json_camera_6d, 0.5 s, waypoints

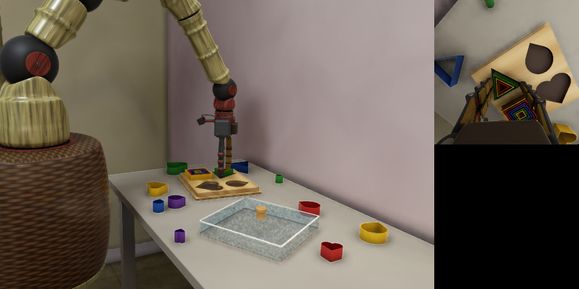R 20 84 1433, -2 98 22, -18 21 -96, 67. Base. Camera 446, 2 -97 -22
{"arm": {"position": [0.020, 0.084, 1.433], "rotation": [0.983, 0.058, -0.171, -0.180, 0.214, -0.960], "gripper": 0.067}, "base": [0.000, 0.000, 0.000]}

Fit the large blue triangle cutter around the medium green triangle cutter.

{"arm": {"position": [0.023, 0.066, 1.432], "rotation": [0.986, 0.055, -0.154, -0.163, 0.214, -0.963], "gripper": 0.087}, "base": [0.000, 0.000, 0.000]}
